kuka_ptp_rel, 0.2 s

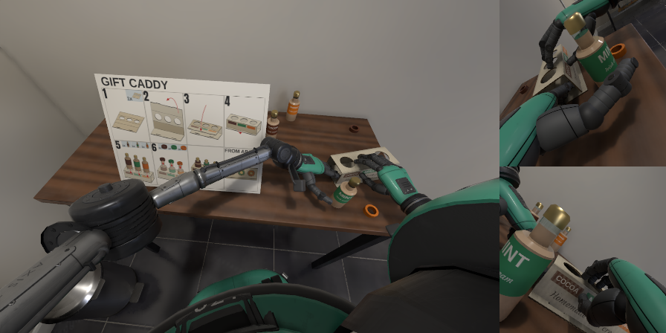R joints -48 9 44 125 105 -26 -71, 305 -454 38, 62 -4 -78, 78 -4 62, 28, tips 15 54 117, 21 96 124, 5 97 125, -13 97 122, -28 97 106. L joints 63 -13 -87 61 80 -42 -27, 348 -313 -12, -8 -15 -98, 3 99 -16, 84, tips 116 -44 45, 34 -142 98, 4 -144 113, -7 -132 110, -17 -39 55. Torso joints 262. Base. Camera 120 -24 487, 57 -20 -80, -29 -96 3

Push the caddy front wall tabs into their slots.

R: PTP_REL {A1 0.07, A2 -0.04, A3 0.04, A4 -0.11, A5 0.10, A6 -0.11, A7 -0.12}
R: GRIP(16.9)
R: SET_thumb({thumb_x 6.7, thumb_y -1.9, thumb_z -0.3})
L: PTP_REL {A1 1.33, A2 5.90, A3 -0.35, A4 9.57, A5 -3.92, A6 -0.05, A7 8.22}
L: GRIP(84.6)
L: SET_index({index_x 0.2, index_y -1.0, index_z -1.2})
L: SET_middle({middle_x -0.8, middle_y -3.1, middle_z -1.2})
L: SET_ring({ring_x 2.4, ring_y -2.1, ring_z -1.7})
